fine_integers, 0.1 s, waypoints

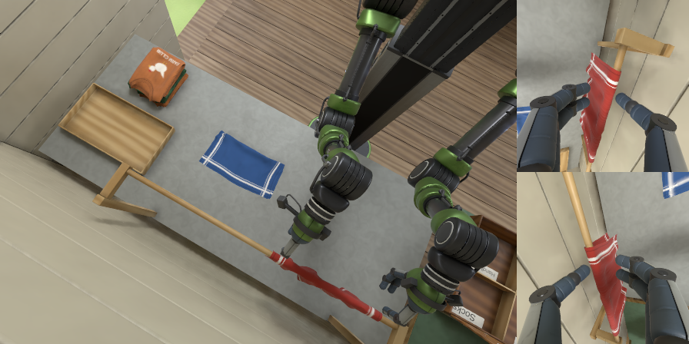R 756 -131 481, 38 0 -92, -92 13 -38, 36, tips 0 -27 145, 12 26 147, -12 26 147. L 755 138 481, 38 0 -92, 92 13 38, 36, tips 0 27 145, 12 -26 147, -12 -26 146. Base. Camera 805 -235 1157, -23 -8 -97, -50 87 5
75592,-13108,48083,-18663,21148,-3678,3618,0,-2724,14546,1152,2614,14663,-1151,2594,14663,75541,13831,48118,18595,21269,3719,3615,0,2718,14545,1151,-2609,14691,-1151,-2605,14642,0,0,0

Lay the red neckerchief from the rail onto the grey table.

78456,-12566,46619,-19193,21331,-3283,3621,0,-2731,14541,1151,2624,14657,-1151,2604,14657,78455,14312,46494,19080,21450,3175,3650,0,2745,14539,1151,-2645,14684,-1152,-2615,14636,-1,53,2
